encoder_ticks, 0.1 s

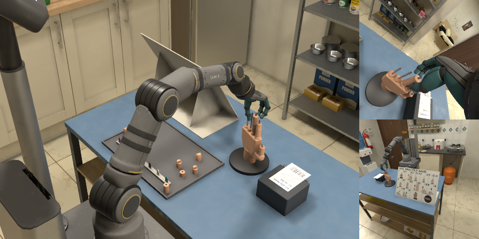R joints -12 32 -4 76 -23 41 39, 630 50 207, -1 -4 -100, 96 -30 0, 28, tips 13 19 104, 20 60 105, 5 60 106. Torso joints 575. Base. Camera -356 -737 1111, 52 61 -59, 76 -65 0
1916,2416,2008,2908,1783,2520,2491,28,13,19,104,20,60,105,5,60,106,575,0,0,2048

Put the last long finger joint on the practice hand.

1917,2413,2010,2900,1786,2531,2486,28,13,19,104,20,60,105,5,60,106,575,0,0,2048
